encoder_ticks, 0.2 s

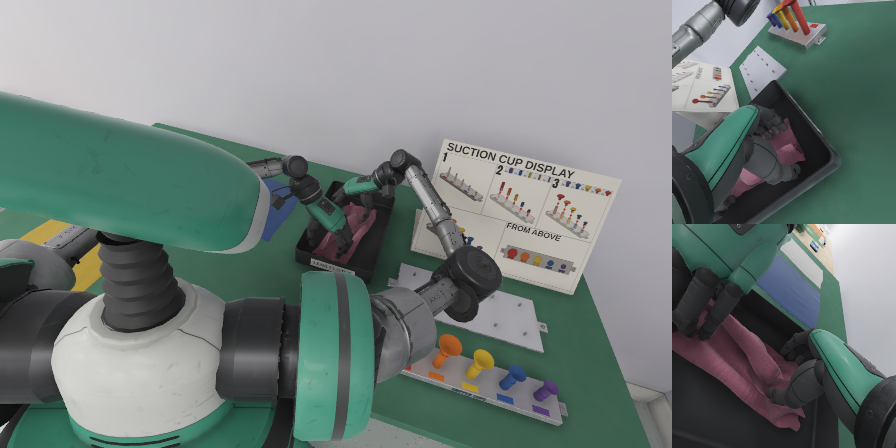R joints 82 60 -60 78 109 -76 -57, 585 -299 26, 1 2 -100, 34 94 2, 59, tips 15 9 124, 21 83 125, 4 84 126, -13 84 122, -28 86 109. L joints 100 -6 -87 63 114 -67 -54, 447 -224 27, 0 -2 -100, 46 89 -1, 59, tips 15 -10 125, 21 -83 125, 4 -84 125, -13 -83 122, -28 -86 110. Torso joints 161. Base. Camera -119 -159 619, 74 -11 -67, -4 -99 11
2978,2729,1361,2938,3285,1182,1400,59,15,9,124,21,83,125,4,84,126,-13,84,122,-28,86,109,3183,1980,1064,2768,3349,1285,1435,59,15,-10,125,21,-83,125,4,-84,125,-13,-83,122,-28,-86,110,161,0,0,2048

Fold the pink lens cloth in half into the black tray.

2976,2733,1363,2937,3287,1180,1395,60,15,9,124,21,84,125,4,84,125,-13,85,122,-28,86,109,3184,1974,1064,2763,3348,1285,1437,60,15,-9,125,21,-85,125,4,-85,125,-12,-85,122,-27,-87,109,161,0,0,2048
